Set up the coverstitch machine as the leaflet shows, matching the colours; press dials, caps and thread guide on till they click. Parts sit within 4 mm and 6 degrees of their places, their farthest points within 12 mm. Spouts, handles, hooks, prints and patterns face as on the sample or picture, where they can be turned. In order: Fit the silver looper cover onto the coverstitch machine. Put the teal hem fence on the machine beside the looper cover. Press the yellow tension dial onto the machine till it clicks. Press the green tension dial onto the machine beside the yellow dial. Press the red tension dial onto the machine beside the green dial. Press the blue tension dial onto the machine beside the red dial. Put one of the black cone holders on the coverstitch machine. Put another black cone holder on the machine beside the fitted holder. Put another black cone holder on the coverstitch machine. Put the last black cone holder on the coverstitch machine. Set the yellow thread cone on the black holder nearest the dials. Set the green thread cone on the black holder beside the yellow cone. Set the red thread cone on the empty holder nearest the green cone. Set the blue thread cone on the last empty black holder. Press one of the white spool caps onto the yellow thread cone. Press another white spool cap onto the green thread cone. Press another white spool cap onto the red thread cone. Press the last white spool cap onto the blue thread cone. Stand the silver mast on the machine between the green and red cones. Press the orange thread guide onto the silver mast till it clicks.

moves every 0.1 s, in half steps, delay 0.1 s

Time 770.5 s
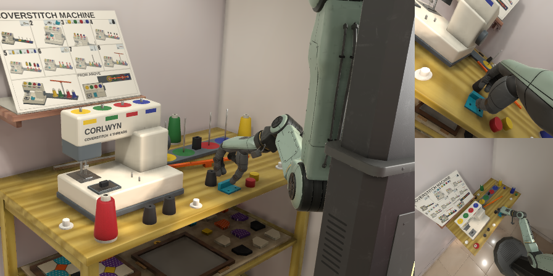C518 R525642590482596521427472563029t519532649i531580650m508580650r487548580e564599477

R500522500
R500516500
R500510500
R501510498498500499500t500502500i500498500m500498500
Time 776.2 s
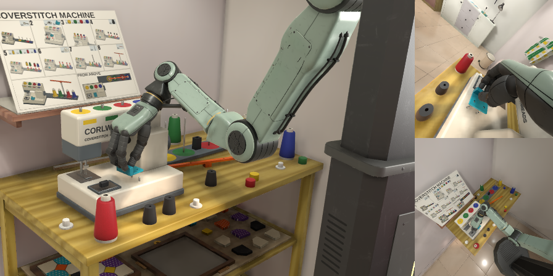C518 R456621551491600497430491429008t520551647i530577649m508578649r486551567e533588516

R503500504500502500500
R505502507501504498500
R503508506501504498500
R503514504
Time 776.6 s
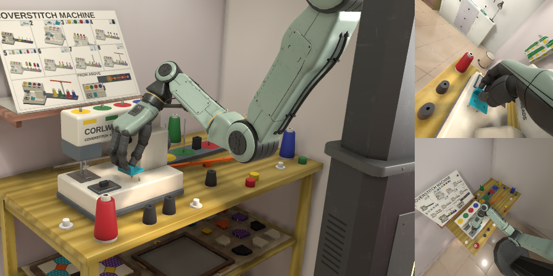C518 R456621553492600498429492430008t520551647i530577649m508578649r486551567e533588516

R502514501
R500512500
R500510500
R500510500
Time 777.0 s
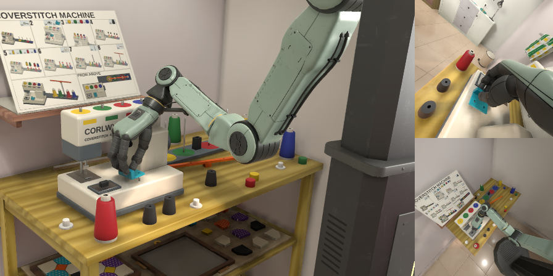C518 R457624553492600497428492431008t520551647i530577649m508578649r486551567e534588515

R500510500
R500512500
R500510500
R500508500
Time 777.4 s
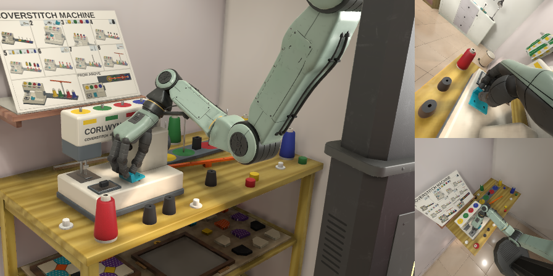C518 R457627553492600497428492431007t520551647i530577650m508578648r486551567e534588515

R500506500
R500504500
hold
hold
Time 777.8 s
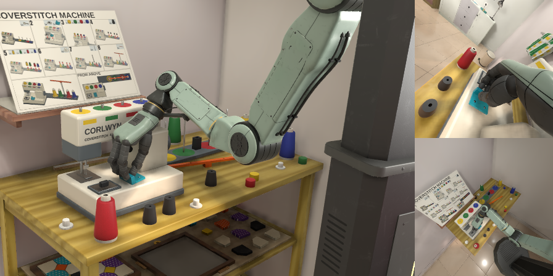C518 R457628553492600498428492431007t520551647i530578650m508578648r486551567e534589515

R499502502495500504500t499507497i500495499
R501502503492500507500
R503502504491502509500
R503502504490502510500
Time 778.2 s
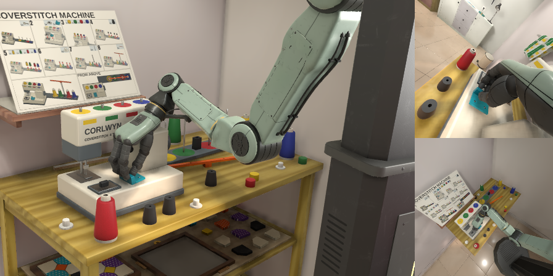C518 R457628553488599494429487431007t520551647i531578650m508578648r486551567e535589515

R503504504490500510500
R503504504491498509500t500506498m500496499
hold
hold
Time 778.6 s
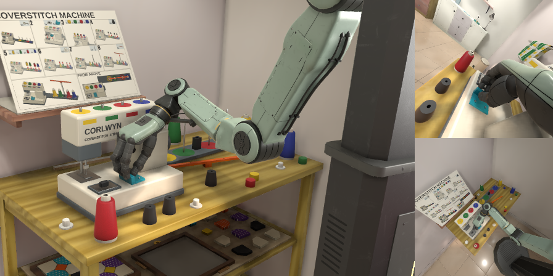C518 R457628553481597487430477432007t520551647i531578650m508577649r486551567e537588517

hold
Rt500503499i500497499m500498499
Rt500501500i500501500m500501500
Rt500499500
Ri500501500m500501500
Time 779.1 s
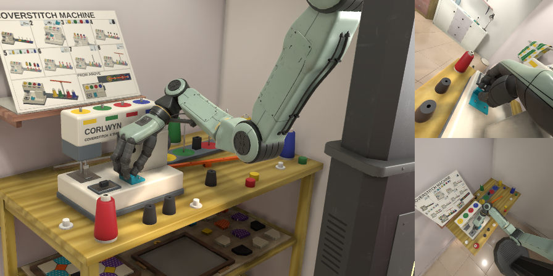C518 R457628553481597487430477432009t520550647i531579650m508578649r486551567e537588517

Rt500499500i500501500m500501500
Rt500498500i500501500m500502500
Rt500494500i500505500m500505500r500500501
Rt499484501m500506501r500498506
Rt499482501i500503500r500499506
Rt500488501i500499500m500502501r500499506
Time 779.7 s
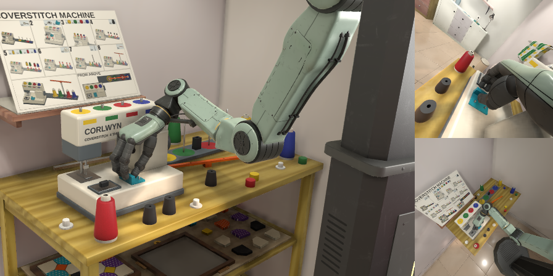C518 R457629553481597487430477432021t520543647i531583650m508583649r487551569e536588517

Rt500494501m500499500r500499506
Rt500496501i500498500m500498500r500499505
Rt500496501i500498500m500498500r500499504
Rt501495501m500498500
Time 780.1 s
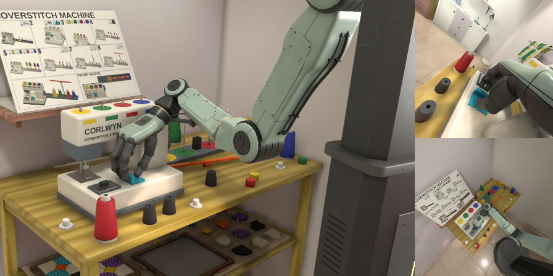C518 R457628553481597487430477432030t519534648i531582650m508584650r487549578e536588517

R500494500m500497500
R500484500m500498500
R503476499t500499500
R505472498500502500500t500501500
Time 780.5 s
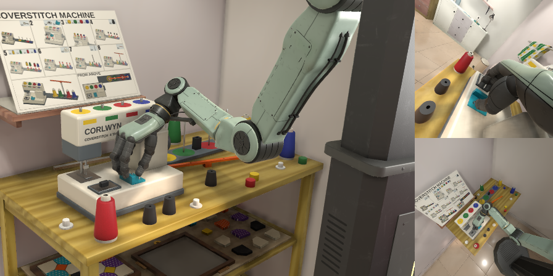C518 R457627553481597487430478432032t520530649i531581650m508581650r487548579e536588517

R523476499500508500500t500498500i500504500m500504500
R554488505501518498500t500494500i500508500m500508500
R579502514504526497500t500493500
R594510524504532497500
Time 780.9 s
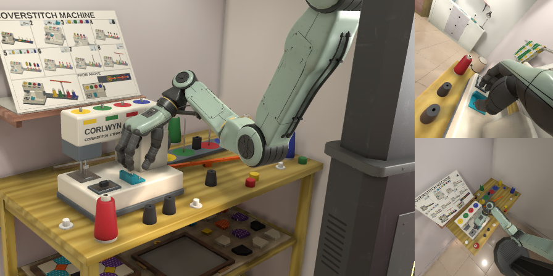C518 R465622554481598490423479439041t520526649i531586650m508587650r487548579e544592511

R598514533502534496500t500498500
R595516543500534496500
R589514553501534494500
R584512564501534494500
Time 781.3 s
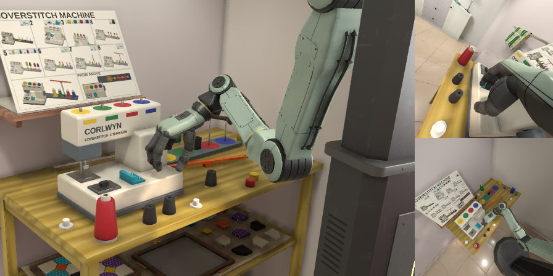C518 R484625561481598495411481458047t520523649i531589650m508589650r487548579e553596505

R580512571501534494500
R578512574499534493500
R577514572499534493500
R576518569500536496500
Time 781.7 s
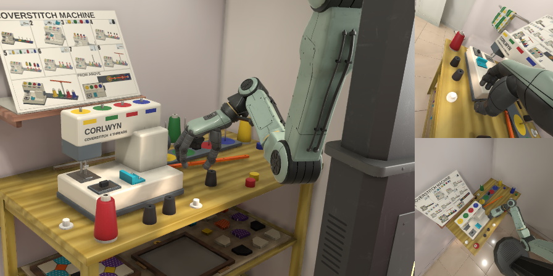C518 R503627576484599500403484483047t520523649i531589650m508589650r487548579e558596505

R575520566500536496500
R576522562499536493500
R575522559499538493500
R575524559499538493500
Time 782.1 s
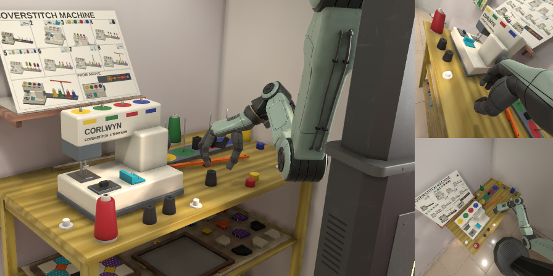C518 R520632591487599502401487511047t520523649i531589650m508589650r487548579e562596507

R574524561499536493500
R573524563498536495500
R568522560498534495500
R556518551498530495500
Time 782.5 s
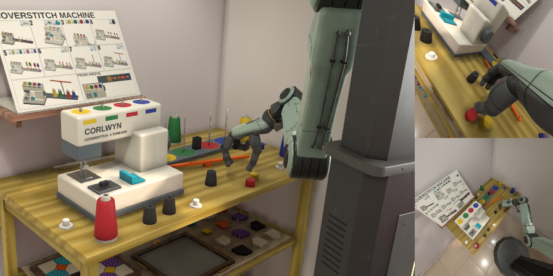C518 R537637604492600503408491538047t520523649i531589650m508589650r487548579e566595510

R542514539500522496500
R530510528501516498500
R519506519501510498500
R512504511501506498500
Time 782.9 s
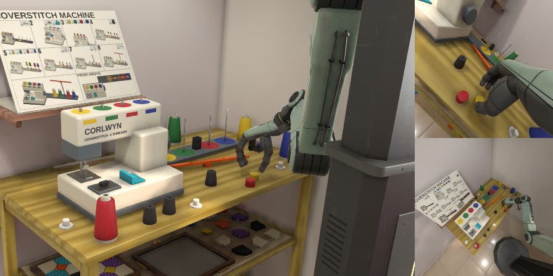C518 R547640613495600503416494554047t520523649i531589650m508589650r487548579e568593514

R506502506
hold
R500500500
hold
hold
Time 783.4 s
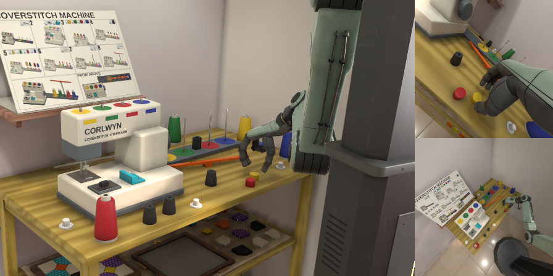C518 R549641614495600504418494556047t520523649i531589650m508589650r487548579e568593514

R500508500498502499500
R501518498
R501524498
R502526501
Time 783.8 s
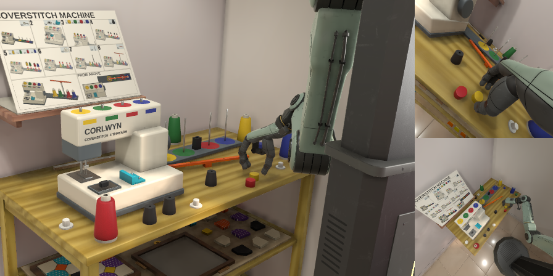C518 R549643614496600503418495557047t520523649i531589650m508589650r487548579e568593514

R502524501
R500518500t500503500i500498500m500499500
R500512500t500506500i500495500m500495500
Rt500506500i500495500
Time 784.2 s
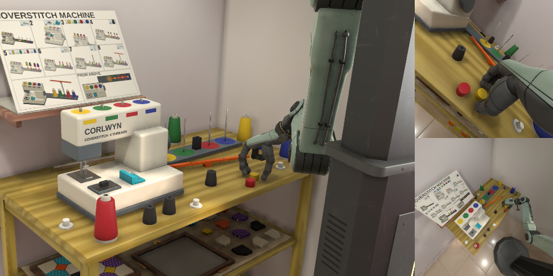C518 R549648614496600503418495557045t520524649i531588650m508588650r487548579e568593514

R500500500t500505500i500495500m500495500
Rt500504500i500495500m500495500
Rt500504500i500495500m500495500
Rt500505500i500495500m500495500
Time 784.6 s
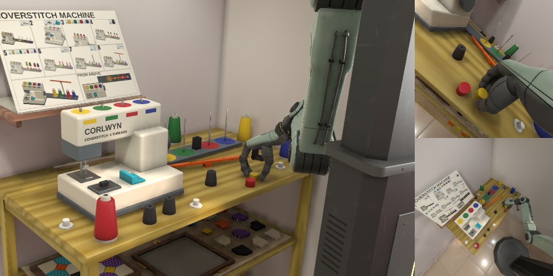C518 R549649614496600503418495557031t520531649i531581650m508581650r487548579e568593514

Rt500505500i500495500m500495500
Rt500501500i500495500m500495500
Rt500506498i499497499m500498499
Rt501518495i498493498m500494497r500500497
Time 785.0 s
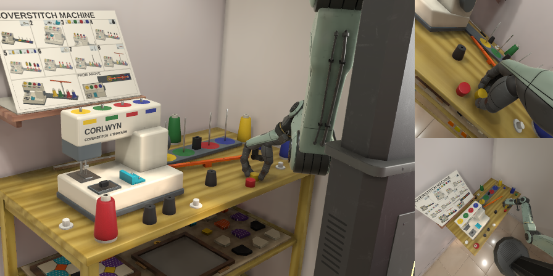C518 R549648614496600503418495557025t520532649i531576650m508577650r487548579e568593514

Rt503528491i498489496m499490495r500500496
Rt503529490i498487496m499488495
Rt503529490i498485495m499486495r500500497
Rr500500497
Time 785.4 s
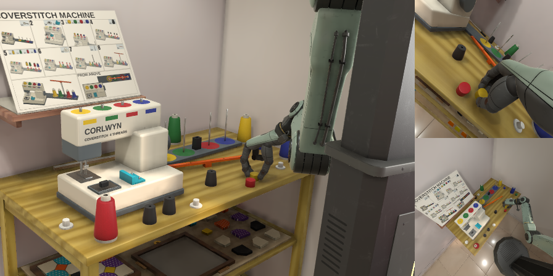C518 R549649614496600503418495557022t520536648i531576650m508577649r487548575e568593514

Rr500500497
Rr500501497
Rr500501497
R500492500
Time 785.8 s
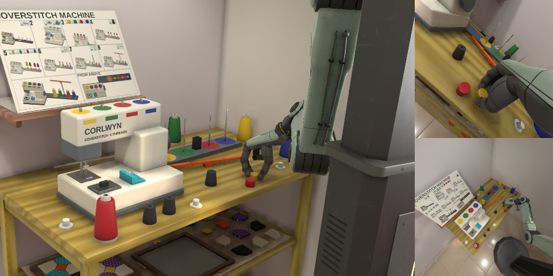C518 R549649614496600503418495557022t520535648i531576650m507577650r487549572e568593514

R498482499r500501497
R496470498
R493462496
R476450489r500502499
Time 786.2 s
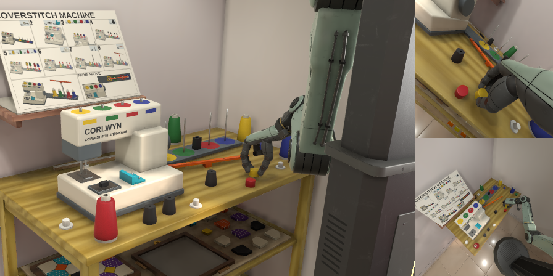C518 R549644614496600503418495557022t520535648i531576650m507577650r487550568e568593514

R458440481
R442438473
R430440466501500503500
R425444462
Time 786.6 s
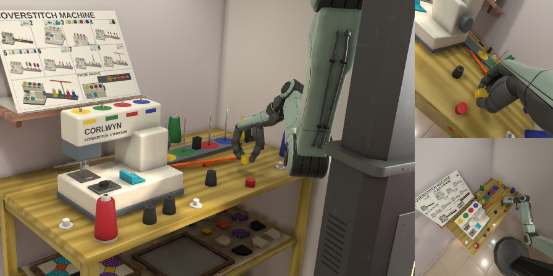C518 R538631609496600503418495557022t520535648i531576650m507577650r487552568e566594511

R424446461
R424448461
R424446461
R425444462501498503500
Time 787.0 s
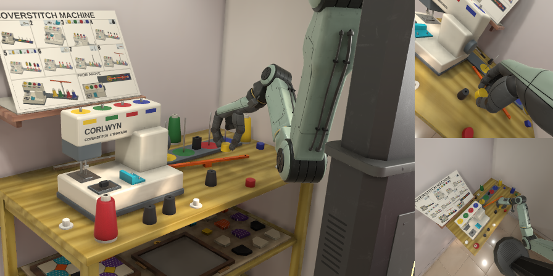C518 R519617599495600504418494557022t520535648i531576650m507577650r487552568e560596506

R425442462
R427442462
R427442462
R425442462
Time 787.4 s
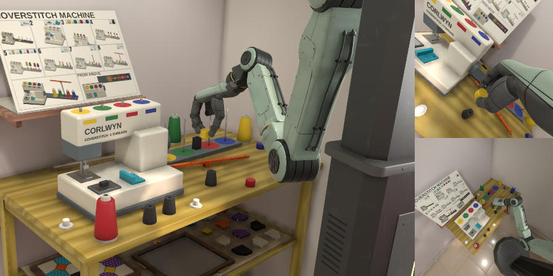C518 R505605592495600505418493557022t520535648i531576650m507577650r487552568e557596506

R424442463
R424446463
R422448464
R419452465500502500500
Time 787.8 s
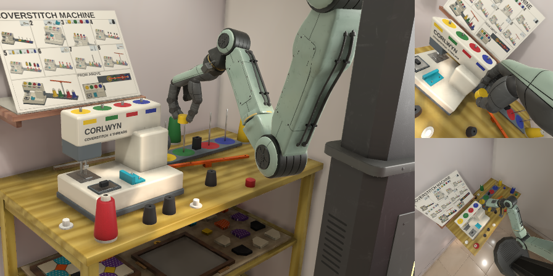C518 R488593583495600505418493557022t520535648i531576650m507577650r487552568e550594509

R416454466
R414458465501500503500
R413462466
R411466467
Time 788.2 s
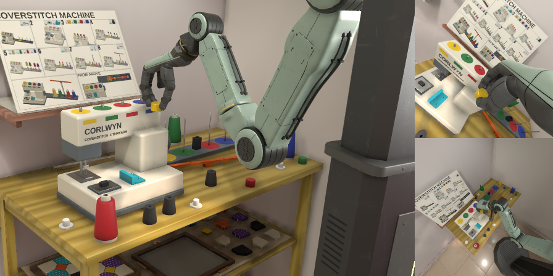C518 R469583575494600505419492558022t520535648i531576650m507577650r487552568e538591513

R408470468498498499500
R407476470
R404482471
R404488471499500502500t502528490m500487494
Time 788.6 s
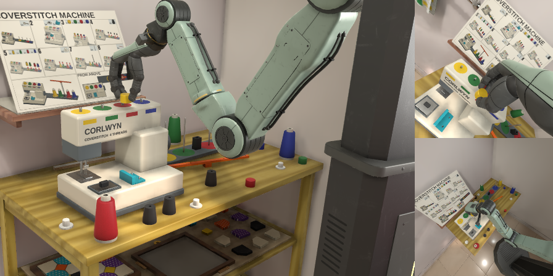C518 R448577568495600504418494557022t520536648i531576650m507577650r487552568e525585515

R406492472497500501500
R419498474
R435500478500500500500
R454502484
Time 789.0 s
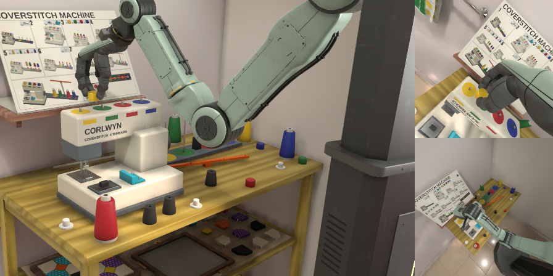C518 R427576562496600503418496557022t519535648i531576650m508577649r487552568e510578513

R469502490
R482502495
R490502497
hold
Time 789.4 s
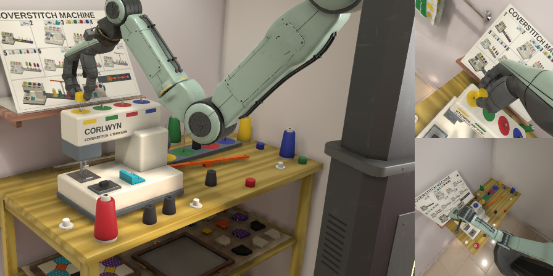C518 R422576560496600503418495557022t519536648i531576650m508577649r487552568e508576512

R498500499
hold
hold
hold
R500508500
